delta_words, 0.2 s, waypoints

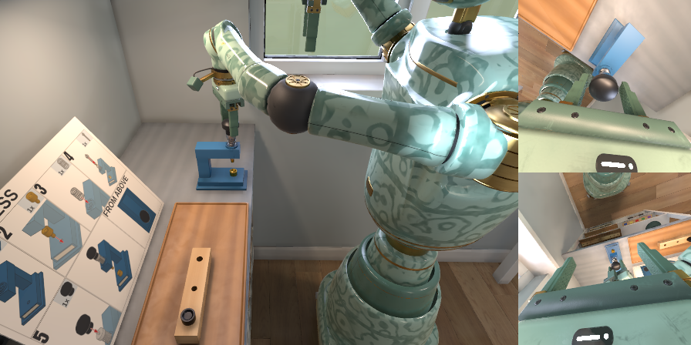R 110 182 722, 0 100 0, -7 0 -100, 110. L -75 404 723, 1 100 -3, -39 3 92, 56. Base. Camera 589, 0 61 79, 100 -1 0

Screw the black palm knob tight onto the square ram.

R right 0 L left 1 ccw 26 tipleft 1 B500500500
